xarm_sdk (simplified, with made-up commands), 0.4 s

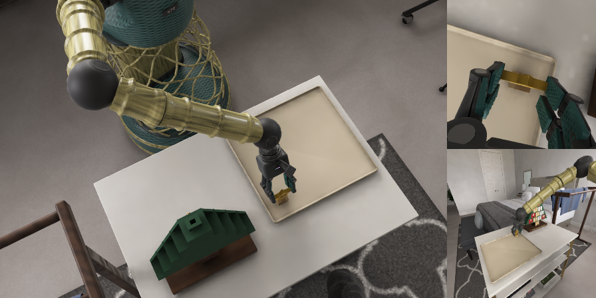R 862 -93 65, 42 -9 -90, -19 -98 1, 57. Base. Camera 1206 -472 1491, -36 21 -91, 62 78 -6
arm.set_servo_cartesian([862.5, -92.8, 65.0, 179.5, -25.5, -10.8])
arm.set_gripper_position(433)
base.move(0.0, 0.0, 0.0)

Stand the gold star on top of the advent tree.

arm.set_servo_cartesian([862.3, -95.4, 109.3, 179.5, -25.5, -10.8])
arm.set_gripper_position(397)
